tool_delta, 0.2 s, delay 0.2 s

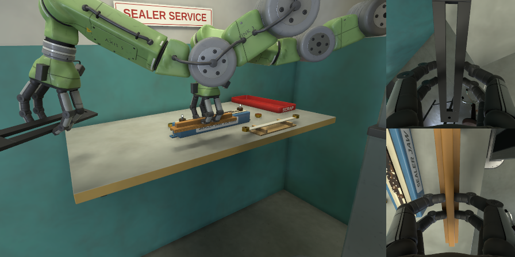R 35 218 713, -2 100 1, 50 2 -87, 9, tips 18 -13 129, 18 12 130, -18 12 130, -18 -13 130. L -332 137 489, -34 94 -1, 93 33 -15, 46, tips 19 30 146, 18 -31 146, -18 -31 146, -18 30 146. Base. Camera 288, -1 32 95, 100 4 0

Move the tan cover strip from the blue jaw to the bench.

R492510545498501500491t500506497i500489494m500489494r500513493 L501500499500500500486t500477493i500534488m500534488r500467489
